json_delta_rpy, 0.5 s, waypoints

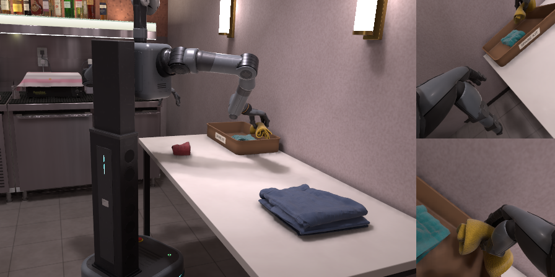R 593 -361 924, 29 -17 -94, 83 -45 33, 18, tips 12 31 122, 25 64 124, 6 67 124, -14 64 122. L 493 223 988, 0 1 -100, -82 57 0, 96, tips 17 13 122, 29 -106 123, 6 -107 125, -18 -107 121. Base. Camera -1183 -1324 1367, 78 58 -25, 60 -80 4

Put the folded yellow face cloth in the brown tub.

{"right": {"position": {"x": -0.5, "y": 0.6, "z": 0.9}, "rotation": {"roll": 0.0, "pitch": -0.1, "yaw": -0.2}, "grip": 0.04, "thumb": {"thumb_x": 6.9, "thumb_y": 16.9, "thumb_z": -4.9}, "index": {"index_x": -1.0, "index_y": -9.9, "index_z": -3.1}, "middle": {"middle_x": 0.0, "middle_y": -5.9, "middle_z": -2.1}, "ring": {"ring_x": 0.0, "ring_y": -2.9, "ring_z": -0.9}}, "left": {"position": {"x": -0.3, "y": 0.4, "z": 0.0}, "rotation": {"roll": 0.1, "pitch": 0.0, "yaw": -0.1}, "thumb": {"thumb_x": 0.0, "thumb_y": -0.2, "thumb_z": 0.5}, "index": {"index_x": 0.5, "index_y": 0.1, "index_z": 0.0}, "middle": {"middle_x": 0.0, "middle_y": 0.3, "middle_z": 0.0}, "ring": {"ring_x": 0.2, "ring_y": 0.7, "ring_z": 0.5}}}
